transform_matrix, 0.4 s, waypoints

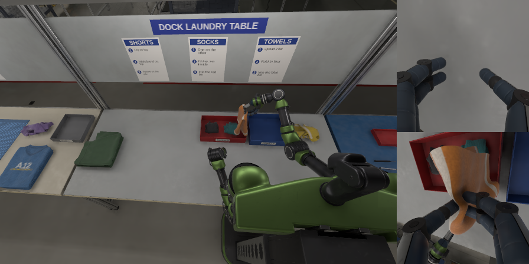R 687 124 278, 0 42 -91, -1 -91 -42, 3, tips 0 -12 145, 12 8 146, -12 7 146. L 395 302 89, 0 0 -100, 87 -49 0, 47, tips 0 33 146, 12 -32 147, -12 -31 147. Base. Camera -129 355 1248, 55 8 -83, 7 -100 -5
right matrix: 1.000 -0.006 -0.001 0.687 -0.005 -0.906 0.424 0.124 -0.004 -0.424 -0.906 0.278; gripper: 0.003; thumb: 0.000 -0.012 0.145; index: 0.012 0.008 0.146; middle: -0.012 0.007 0.146
left matrix: 0.492 0.871 -0.002 0.395 0.871 -0.492 0.000 0.302 -0.001 -0.001 -1.000 0.089; gripper: 0.047; thumb: 0.000 0.033 0.146; index: 0.012 -0.032 0.147; middle: -0.012 -0.031 0.147
base: 0.000 0.000 0.000

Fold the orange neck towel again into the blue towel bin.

right matrix: 1.000 -0.012 0.002 0.688 -0.012 -0.906 0.423 0.124 -0.004 -0.423 -0.906 0.279; gripper: 0.000; thumb: 0.000 0.011 0.132; index: 0.012 -0.010 0.137; middle: -0.012 -0.010 0.137
left matrix: 0.492 0.871 -0.001 0.395 0.871 -0.492 0.001 0.302 0.000 -0.002 -1.000 0.089
